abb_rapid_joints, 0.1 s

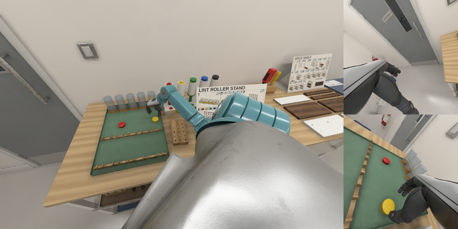R joints 11 31 18 90 42 -73 -23, 462 -465 72, 0 0 -100, 99 11 0, 54, tips 15 13 124, 22 81 125, 4 82 125. L joints 104 56 -50 98 78 -109 35, 458 334 529, 0 0 -100, -100 0 0, 96, tips 15 12 123, 21 -106 124, 4 -106 125. Torso joints 420. Base. Head -58 46. Camera 78 -69 618, 37 -59 -72, -85 -53 0
T_ROB_R: MoveAbsJ [11.0,30.9,18.1,89.9,41.6,-72.7,-22.8], vmax, fine, tool0;
T_ROB_R: g_MoveTo 54.0;
T_ROB_R: Set_thumb [15.1,12.6,123.9];
T_ROB_R: Set_index [21.6,81.3,125.4];
T_ROB_R: Set_middle [4.1,81.9,124.9];
T_ROB_L: MoveAbsJ [104.4,55.9,-50.2,97.8,77.8,-109.3,34.9], vmax, fine, tool0;
T_ROB_L: g_MoveTo 96.0;
T_ROB_L: Set_thumb [15.1,12.0,123.1];
T_ROB_L: Set_index [21.2,-105.7,124.2];
T_ROB_L: Set_middle [4.1,-106.2,125.3];
Set_torso [419.6];
Set_base [0.0,0.0,0.0];
Set_head [-58.1,45.8];

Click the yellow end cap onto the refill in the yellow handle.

T_ROB_R: MoveAbsJ [10.5,30.6,18.1,89.7,41.4,-71.9,-23.0], vmax, fine, tool0;
T_ROB_R: g_MoveTo 54.4;
T_ROB_R: Set_thumb [15.1,12.4,123.9];
T_ROB_R: Set_index [21.5,81.5,125.4];
T_ROB_R: Set_middle [4.2,81.2,124.9];
